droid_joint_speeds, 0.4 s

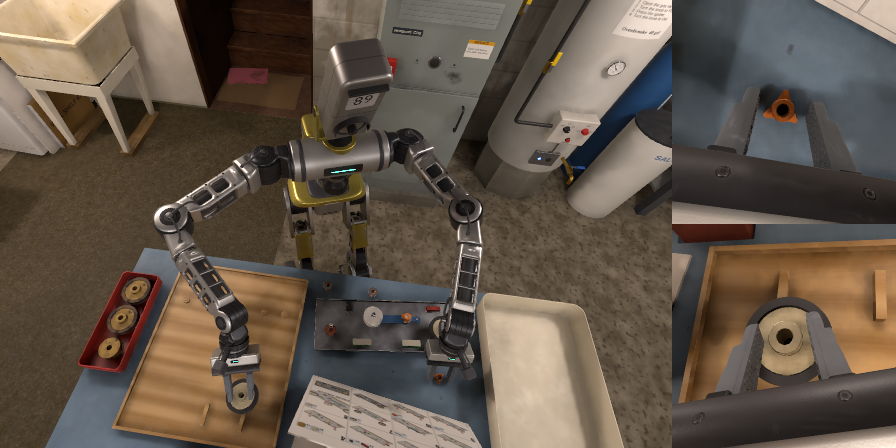R joints 90 62 -101 90 -125 45 52, 613 -375 50, 71 -8 -70, -11 -99 0, 38. L joints 95 15 -116 46 -75 52 13, 683 147 17, 40 -12 -91, -29 -96 0, 42. Torso joints 361. Base. Camera 776 -221 1014, -53 17 -83, 23 97 5

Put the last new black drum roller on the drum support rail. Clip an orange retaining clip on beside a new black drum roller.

[0.01, -0.01, 0.00, -0.01, 0.03, 0.02, -0.02, 0.81, 0.01, 0.01, -0.01, 0.03, -0.02, -0.02, 0.03, 0.99, 0.000, 0.000, 0.000, 0.000]
